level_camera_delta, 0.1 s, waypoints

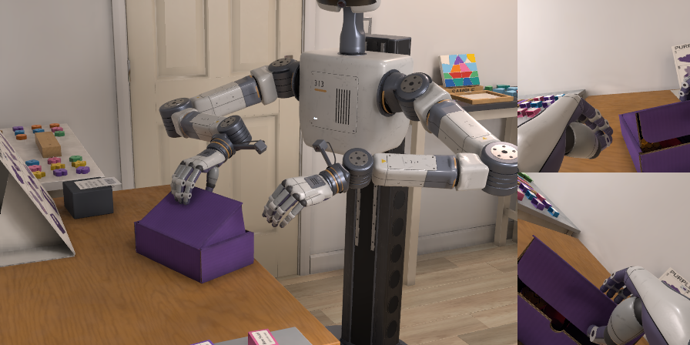R -151 552 1619, -25 90 -36, -52 -44 -73, 54, tips 15 13 125, 21 84 126, 4 82 125, -13 77 121, -27 79 109. L 27 539 1492, -67 74 2, 53 47 71, 0, tips 14 -43 124, 21 -53 126, 4 -51 125, -12 -51 122, -28 -53 109. Base. Camera 1493, 0 28 96, 100 0 0

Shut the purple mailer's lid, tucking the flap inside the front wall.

R501509502502500500483t500509499i499496500m500498500r500499500l500500500 L502496491493515489501t501497499i499503499m500501500r500500500l500500500 B500500500
